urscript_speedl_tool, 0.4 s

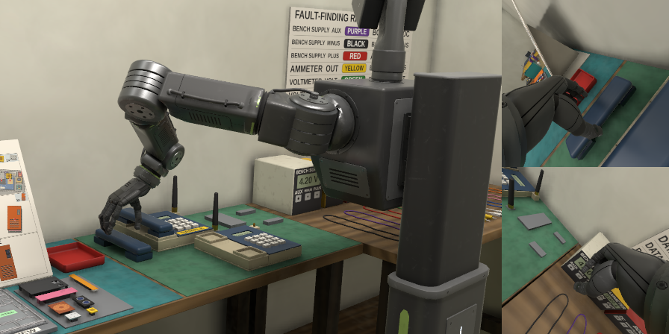R 220 360 1795, -1 100 0, -81 -1 59, 12, tips 13 22 105, 13 57 106, 6 36 62, -8 34 56, -18 33 50. L -275 468 1470, 0 100 1, 88 0 47, 60, tips 13 -3 104, 18 -76 106, 3 -76 105, -10 -76 102, -23 -78 91. Base. Camera 526, 1 21 98, 100 -5 0

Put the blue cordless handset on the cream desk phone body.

speedl(in_tool([0.000, 0.000, 0.000, 0.00, 0.00, 0.00]), a=5) # right
rq_move(219) # right
set_thumb([0.000, 0.000, 0.000]) # right
set_index([0.000, 0.000, 0.000]) # right
set_middle([0.000, 0.000, 0.000]) # right
set_ring([0.000, 0.000, 0.000]) # right
set_little([0.000, 0.000, 0.000]) # right
speedl(in_tool([0.000, 0.000, 0.012, 0.01, 0.00, -0.40]), a=5) # left
rq_move(65) # left
set_thumb([0.000, 0.000, 0.000]) # left
set_index([0.000, 0.000, 0.000]) # left
set_middle([0.000, 0.000, 0.000]) # left
set_ring([0.000, 0.000, 0.000]) # left
set_little([0.000, 0.000, 0.000]) # left
set_base([0.000, 0.000, 0.000])
